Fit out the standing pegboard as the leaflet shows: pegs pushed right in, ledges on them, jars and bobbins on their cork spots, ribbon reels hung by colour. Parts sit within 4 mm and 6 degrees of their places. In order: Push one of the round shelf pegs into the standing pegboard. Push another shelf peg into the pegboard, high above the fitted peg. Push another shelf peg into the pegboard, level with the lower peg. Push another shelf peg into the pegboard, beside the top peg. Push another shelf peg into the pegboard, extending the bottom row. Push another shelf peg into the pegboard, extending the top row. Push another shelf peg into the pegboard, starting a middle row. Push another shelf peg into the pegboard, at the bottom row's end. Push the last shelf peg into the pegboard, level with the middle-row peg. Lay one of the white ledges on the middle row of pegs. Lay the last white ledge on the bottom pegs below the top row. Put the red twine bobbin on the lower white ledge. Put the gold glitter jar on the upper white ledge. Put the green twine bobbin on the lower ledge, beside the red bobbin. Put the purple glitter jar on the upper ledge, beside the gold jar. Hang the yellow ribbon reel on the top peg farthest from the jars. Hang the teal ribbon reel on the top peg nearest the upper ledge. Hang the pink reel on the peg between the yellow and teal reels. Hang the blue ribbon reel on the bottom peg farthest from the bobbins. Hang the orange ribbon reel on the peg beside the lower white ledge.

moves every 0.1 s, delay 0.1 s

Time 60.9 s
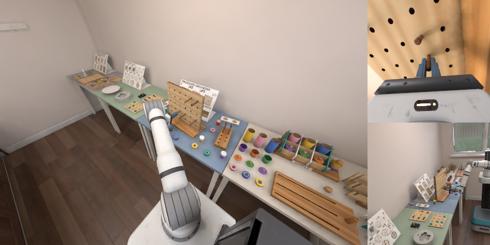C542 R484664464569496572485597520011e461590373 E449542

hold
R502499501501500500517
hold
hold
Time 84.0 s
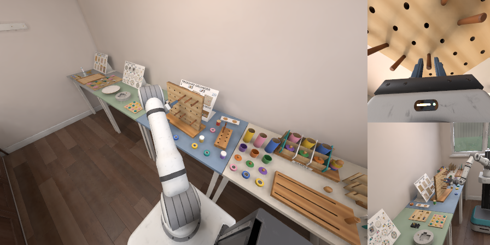C542 R481634461568495573451571550028e462566362 E449542

R483499469495500502500
R491498463490500503500
R508497456484501505500
R524497452479502507500
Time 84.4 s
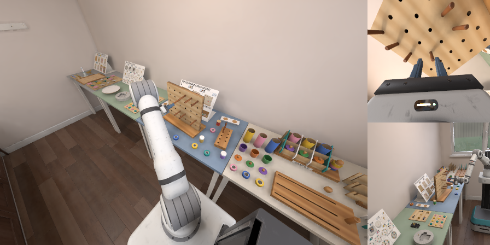C542 R479634443568512572447576537032e461553352 E449542

R539496453477502509500
R549497458478503511500
R557498465479504512500
R560500471480504512500
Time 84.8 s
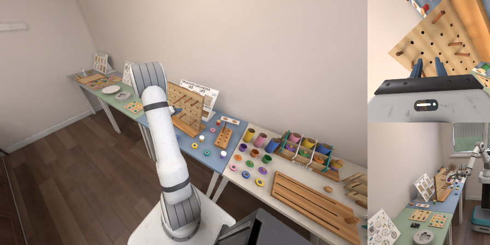C542 R501632426566545561436575515032e476535337 E449542

R562501477481505513500
R563503483483505514500
R563505490484505514500
R562507495485504515500
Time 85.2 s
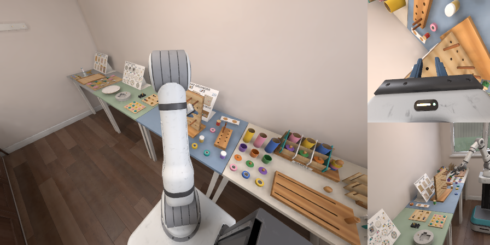C542 R525634419559568544423564503032e492528329 E449542

R559509500486504515500
R556511503487504515500
R554514507487503515500
R554517510488503516500
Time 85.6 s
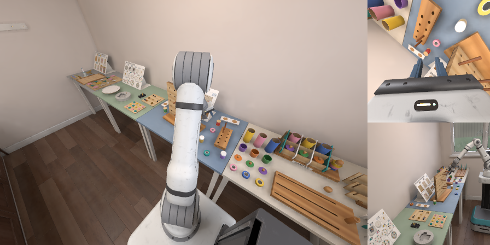C542 R553640421540588524409542497032e507531333 E449542

R553523513488503517500
R551528515488502518500
R546534515489502519500
R540538514490502519500
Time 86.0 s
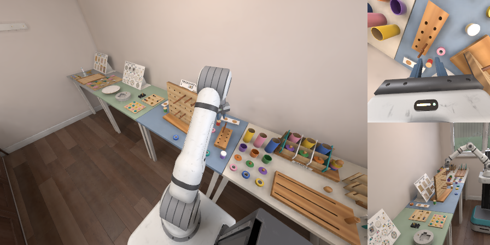C542 R574653427514599506401515495032e526548348 E449542

R530538510493501516500
R519534506495500511500
R509523502498500505500
R503513501
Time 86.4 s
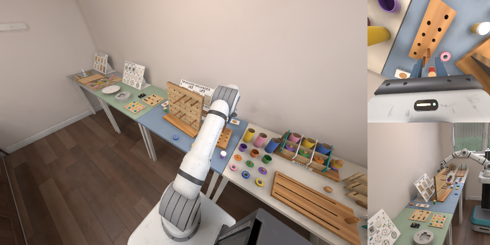C542 R582666429500600500400500495032e538567356 E449542

R500505500500500500500
hold
R500500501
hold
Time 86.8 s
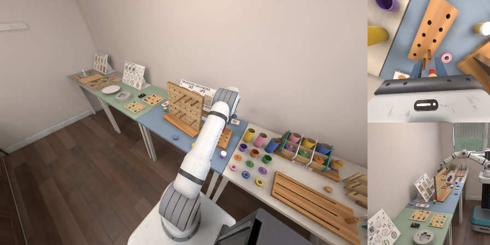C542 R582666429500600500400500495032e538568357 E449542

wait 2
R500503500
R499507499
R499513499
R499517500501500499500
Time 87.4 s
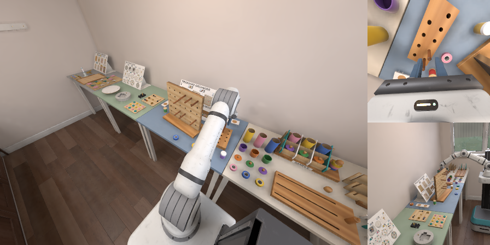C542 R582669429500600500400500495032e539569358 E449542

R499519500
R499519500
R500516500
R500513500
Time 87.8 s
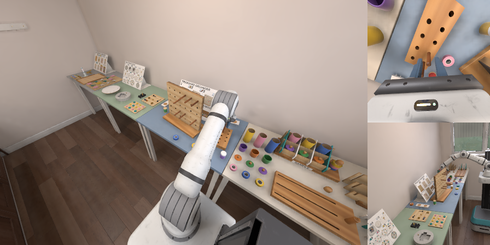C542 R581677429501600501400501495032e539572359 E449542

R500508500
R500504500
R500501500
R500501500500500500468
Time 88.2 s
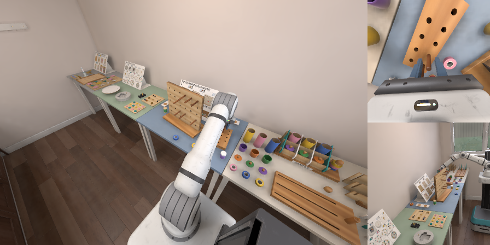C542 R581680429501600501400501495032e540574360 E449542

R500500500
hold
hold
hold
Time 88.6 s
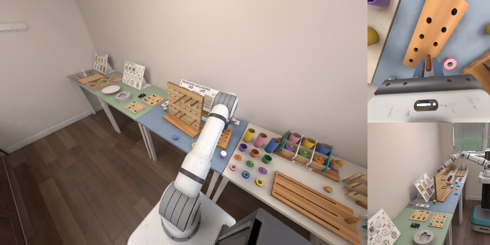C542 R581680429501600501400501495013e540574360 E449542

hold
hold
hold
R500496500
R500491500
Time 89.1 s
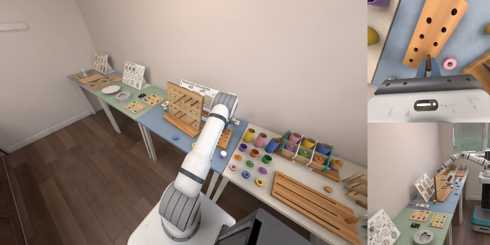C542 R581679429501600501400501495011e540573360 E449542

R500483500
R498477499500501500500
R492470495501502498500
R483465491503503496500
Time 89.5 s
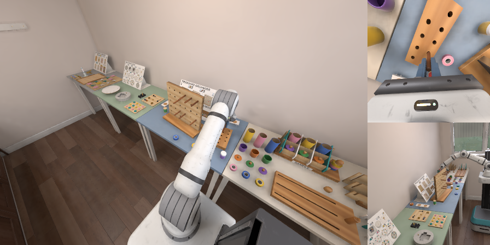C542 R580670428502600501400502497011e537566357 E449542

R472460486505505494500
R464458482507506493500
R457459482508506492500
R453462483508507491500
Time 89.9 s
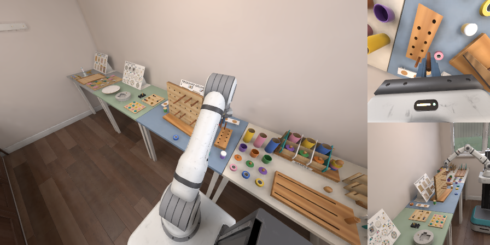C542 R562650421515598513401514507011e523544345 E449542

R449466486509507490500
R447471489510507490500
R445477493511507490500
R445483497511506490500
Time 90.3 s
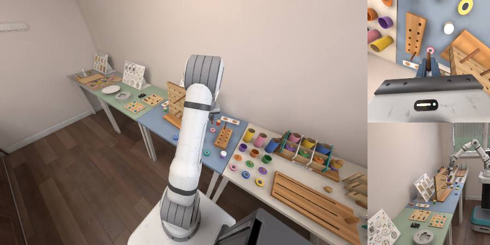C542 R542639417530592524405526519011e506530331 E449542

R445490500512506490500
R446494504512506491500
R445499508513505491500
R444503512514504490500
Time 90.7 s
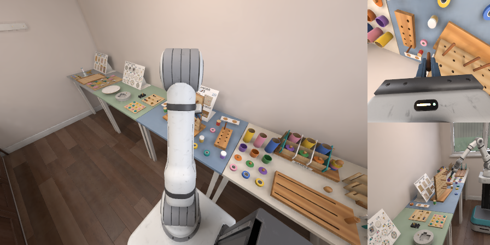C542 R518636419546581536412535532011e492527328 E449542

R443508516515504490500
R443511520516504491500
R444514524517503492500
R445516526517503492500
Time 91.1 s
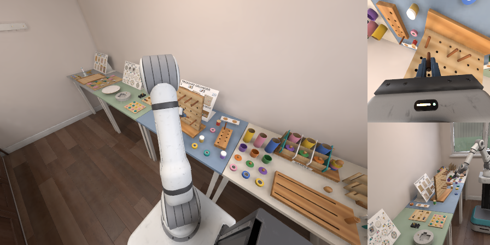C542 R493641427559564550419538545011e477535337 E449542

R447518529518502492500
R448520532519501493500
R451521535520501494500
R454522538520501495500
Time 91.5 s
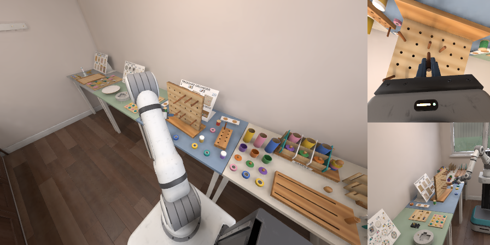C542 R470649441566541563425532558011e458553351 E449542

R458523542521500496500
R463523546523500497500
R471521549524500498500
R481519550523500499500
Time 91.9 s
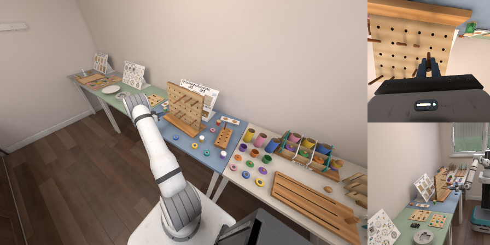C542 R453660463569512571428512568011e446583363 E449542

R494514545519500500500
R505508536514500501500
R510503524508499501500
R510500513
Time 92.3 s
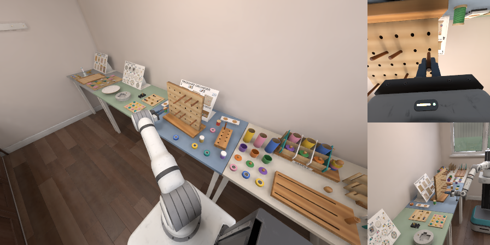C542 R453664475569500572428500569011e446604369 E449542

R506499506
hold
hold
hold
hold
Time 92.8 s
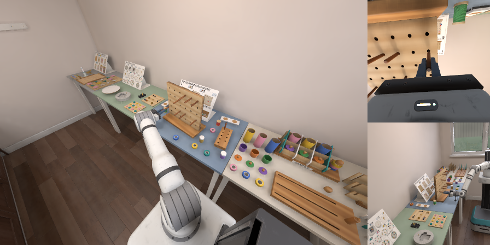C542 R455663477569500573427500569011e447605370 E449542

hold
R502500501
R504499503
R506500505
R507500507
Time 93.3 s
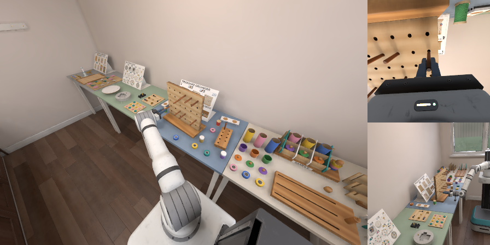C542 R456663478569500573427500569011e448605370 E449542

R507500507
R507500507
R508499508
R509499509
